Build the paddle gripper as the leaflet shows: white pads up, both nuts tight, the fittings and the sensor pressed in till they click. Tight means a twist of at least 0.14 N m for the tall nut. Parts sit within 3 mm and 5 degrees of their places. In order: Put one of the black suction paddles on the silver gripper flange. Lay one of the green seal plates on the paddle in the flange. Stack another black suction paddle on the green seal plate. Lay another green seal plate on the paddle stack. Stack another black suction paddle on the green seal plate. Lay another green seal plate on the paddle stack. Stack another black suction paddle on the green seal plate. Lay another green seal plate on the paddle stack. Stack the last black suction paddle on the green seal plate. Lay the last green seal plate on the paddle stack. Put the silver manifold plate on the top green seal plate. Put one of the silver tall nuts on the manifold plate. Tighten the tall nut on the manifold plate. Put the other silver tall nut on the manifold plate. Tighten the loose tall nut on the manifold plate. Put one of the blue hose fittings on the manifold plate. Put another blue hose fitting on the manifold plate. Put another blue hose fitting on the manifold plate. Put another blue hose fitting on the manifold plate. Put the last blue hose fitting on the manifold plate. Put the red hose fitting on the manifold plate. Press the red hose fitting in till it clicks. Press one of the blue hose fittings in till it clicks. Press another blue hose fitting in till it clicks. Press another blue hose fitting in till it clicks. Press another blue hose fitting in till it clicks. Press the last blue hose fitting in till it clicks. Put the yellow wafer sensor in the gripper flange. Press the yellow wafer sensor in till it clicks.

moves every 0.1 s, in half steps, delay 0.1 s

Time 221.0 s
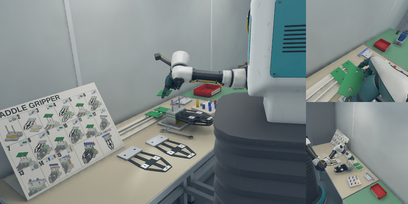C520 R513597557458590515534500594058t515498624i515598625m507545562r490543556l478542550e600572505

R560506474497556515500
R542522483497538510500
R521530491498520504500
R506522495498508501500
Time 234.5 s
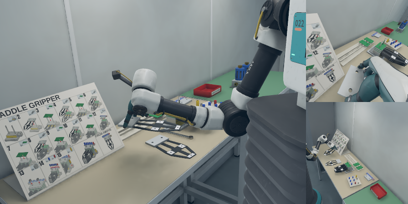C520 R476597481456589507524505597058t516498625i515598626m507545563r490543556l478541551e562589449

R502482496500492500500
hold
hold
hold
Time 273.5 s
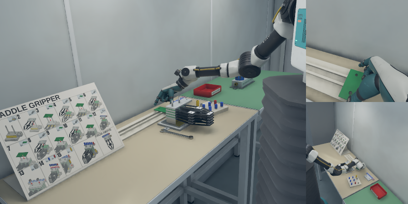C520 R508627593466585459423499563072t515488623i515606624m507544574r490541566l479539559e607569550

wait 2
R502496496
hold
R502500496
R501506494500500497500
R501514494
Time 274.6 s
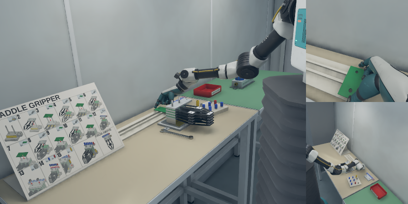C520 R508632593467585459423500563072t515488623i515606624m507544574r490541566l479539559e605569549

hold
hold
hold
Rt500508502i500495502
hold
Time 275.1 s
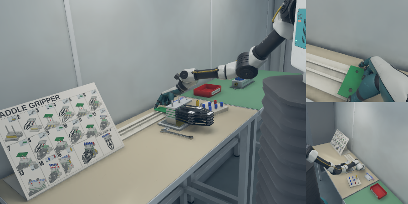C520 R508632592467585459423500563072t515488623i515606624m507544574r490541566l479539559e604569549

Ri500495501
Ri500494500
Rt500501501i500496501
Rt500507502i500493502m500500498r500500498l500501498
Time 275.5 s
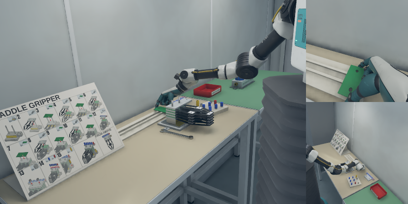C520 R508632592467585459423500563063t515494624i515599625m507544574r490541566l479539559e604569549

Rt500512503i500488503m500500497r500500497l501500497
Rm500500497l501501497
Rt500512502i500487503m500500497r500500497l501501497
R502496496i500488502m500500497r500500497
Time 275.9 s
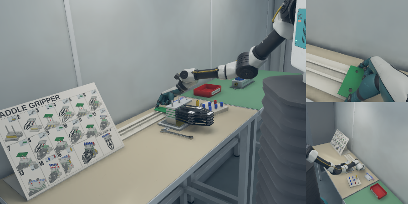C520 R508632593467585459423500564060t515496625i515598626m507544571r490541563l479539556e604569549

Rm500500497l500500498
Rm500500497r500500497l500500498
hold
Rm500500497r500501497l500501498
hold
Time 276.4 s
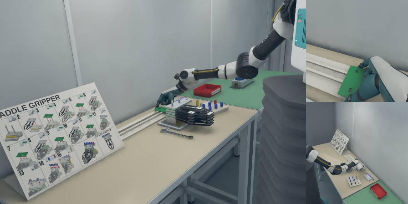C520 R508632592467585459423500564060t515496625i515598626m507544567r490541559l479540553e604570549

R502488496m500500497
R502474496500502500500m500501498r500501499l500501499
R502458493502506499500
R502448486503514498500
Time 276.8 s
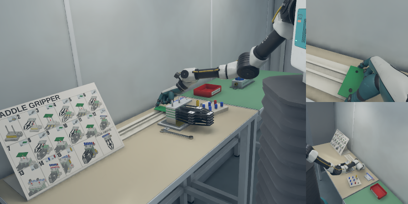C520 R508630592466585460423500564060t515496625i515598626m507544563r490542557l478541551e605570549

R504446479504522495500
R506446472504528495500
R507446467504536495500
R508444458504544495500
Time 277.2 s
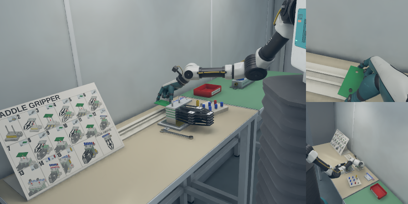C520 R508620589464587467434501575060t515496625i515598626m507545563r490542557l478542551e614572549

R509442453502556493500
R514438446502566496500
R518436441500572497500
R521438436500574500500
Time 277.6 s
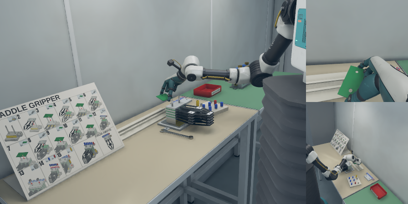C520 R511609581457589485467501595060t515496625i515598626m507545563r490542557l478542551e617578543

R523444435500576503500
R526450429499576508500
R528460425499576511500
R533470422498572514500
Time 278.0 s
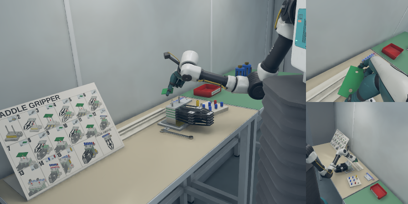C520 R516599569451587508517501599060t515496625i515598626m507545563r490542557l478542551e609586525

R535484420499570516500
R534502426501562517500
R526518442500546513500t499512501i501488502m500500499r499501499
R518530464499528508500
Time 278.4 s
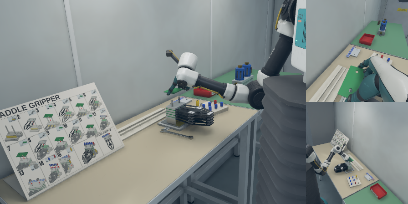C520 R522596556450581530558505581060t515496625i515598626m507545563r490542557l478542551e602589504

R507526487
R504516495
R500502497
hold
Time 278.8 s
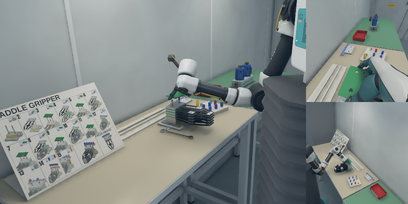C520 R524601554451580534564507576060t514496625i515597626m507545562r489543556l478542551e603590499

hold
Rt501512502i500489502
hold
R499498498500504500500
R498500497502508499500
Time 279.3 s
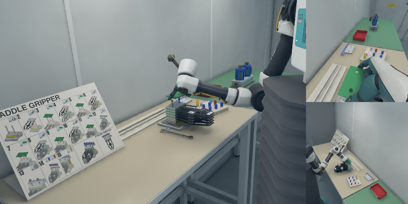C520 R524601554451580534564507577060t514496625i515598626m507545562r489543556l478542551e603590499

R498504497
R500508497
R502510499
R502508499t502511502
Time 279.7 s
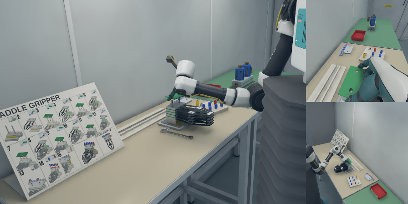C520 R523602553452580536567507574060t514497625i515598626m507545562r489543556l478542551e601590498

R502508499
R502508499
R503508498
R502506496
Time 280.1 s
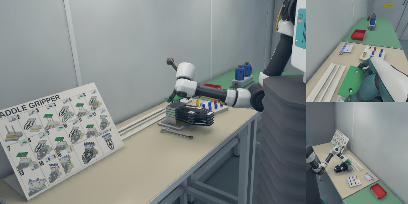C520 R523605554452580536567506574060t515496625i515598626m507545562r489543556l478542551e602590498

R502508496
R502508499
R502508499
R502508499
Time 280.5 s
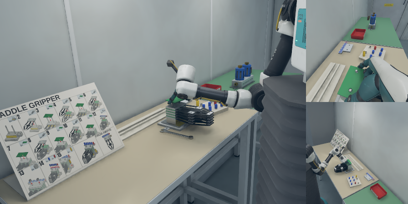C520 R524607554452580536567507574060t516496625i515598626m507545562r489543556l478542551e603590498

R500508497
R500508497500500497500
hold
Rt499512502
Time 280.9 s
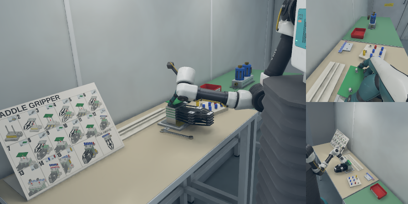C520 R523609554453580536567506574060t516496625i515598626m507545562r489543556l478542551e603591498

hold
hold
R499510498501500489500
R496520498503500480500
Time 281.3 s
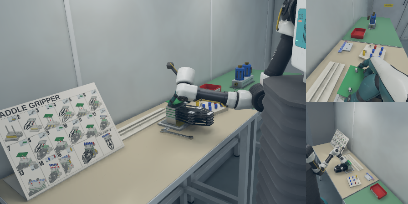C520 R523609554453581536567506574061t516496625i515598626m507545562r489543556l478542551e603590498

R496520498501500482500t497512502i500489502
hold
hold
hold
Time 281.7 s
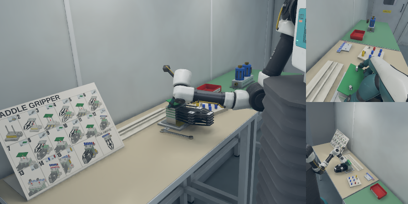C520 R523611553460584536567500574062t517495625i516599626m507545562r489543556l478542551e600589498

R500494500
R502486496500500503500t502512502
R502484496497500500500
R503488498494498492500
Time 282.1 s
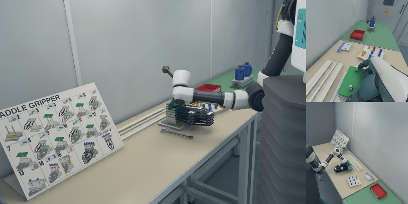C520 R523611553461585536567499574061t513496625i515598626m507545562r489543556l478542551e600589498

R502490499493498488500
R502492499492498486500
R502492499492498486500
R502492499490496487500
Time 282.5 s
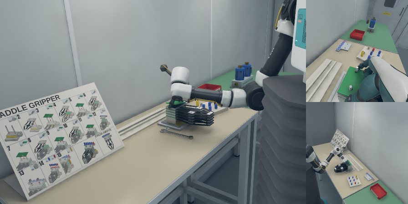C520 R523610553466588532566498575059t515497625i516597626m507545562r489543556l478542551e598588499

R503494500490496487500t500511501
R503496500490498487500t500510501i500492501
hold
R504496499
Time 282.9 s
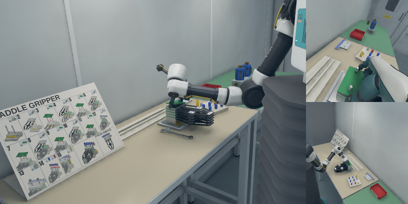C520 R523609553474593527564496577055t515498625i516592627m507545562r489543556l478542551e594587500

hold
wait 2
R502496499t500507501i499497500m500500501r500500501
R502492499t500500501i499505499m500499505r501498503l501499503
R502490499t500492498i500513497m500499509r500499505l501498507
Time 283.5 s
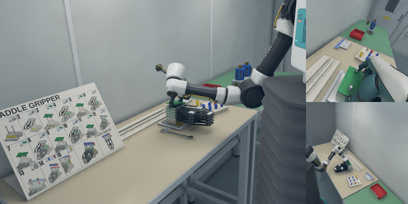C520 R523609553475593526564496577054t515498625i516589628m507545562r490543556l478542551e593586501

R503488498t500490497i500516496m500501508r500499505l500498505
R500484497t500491497i500511497m500500506
R500478497t500495499m500500504r500500502l500500502
R500472497r500500502
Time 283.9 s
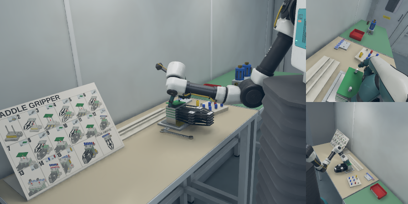C520 R524608553475593525564496577071t515489623i515605624m507544572r490541562l478540557e593586501

R500472497r500500502
R500472497r500500502l501500501
R503472498t500501500
R503472498
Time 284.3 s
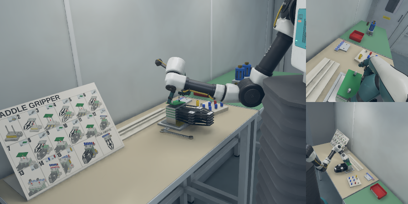C520 R523603553475593525564497577073t515487623i515606624m507544574r490541564l478540559e592586501

R502474499r500499501l500499501
R502480499
Rr500499501
hold
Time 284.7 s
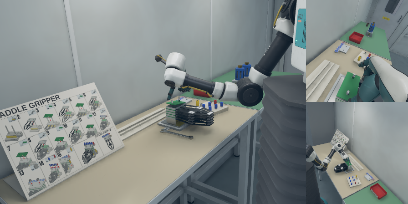C520 R523599553475593525564497577072t515488623i515606624m507544574r490541565l479539560e590585501

hold
R500498497
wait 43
R514500515
R527504532
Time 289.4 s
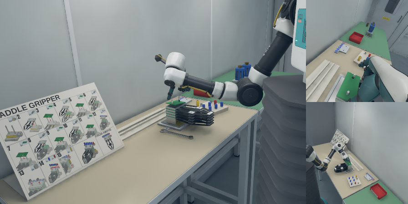C520 R523599553475593525564496577072t515488623i515606624m507544574r490540566l478539560e590585501

R539510548
R539514548
R527524532
R513530510
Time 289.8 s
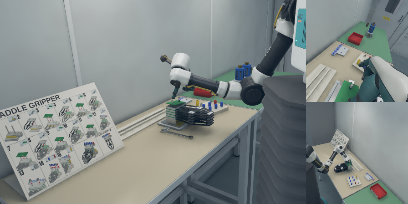C520 R530602562475593525564497577072t515488623i515606624m507544574r490540566l478539560e596587509

R503524498
hold
hold
hold
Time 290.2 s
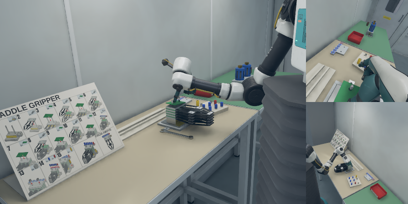C520 R531606563475593525564496577072t515488623i515606624m507544574r490540566l478539560e599588510

hold
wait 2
R500498497
R500500497
R500502497
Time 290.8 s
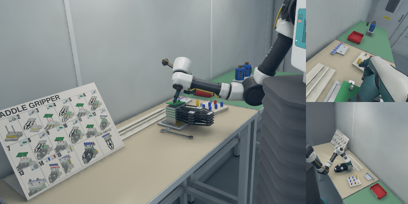C520 R531606563475593525564496577072t515488623i515606624m507544574r490540566l478539560e599588510

R502502499
R502502499
R500502500
R499502498
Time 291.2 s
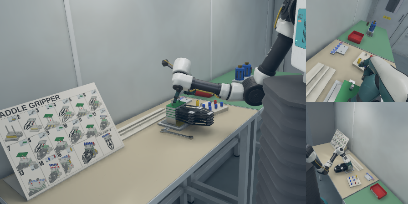C520 R531607563475593525564496577072t515488623i515606624m507544574r490540566l478539560e599588510

R499504498
R500506497
R502506499
R503506498
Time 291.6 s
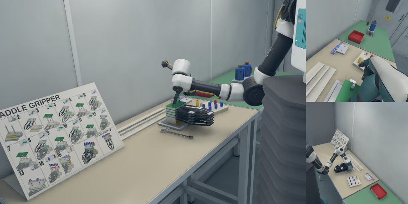C520 R530608563475593525564496577072t515488623i515606624m507544574r490540566l478539560e599588510

R502504499
hold
R500502497
hold
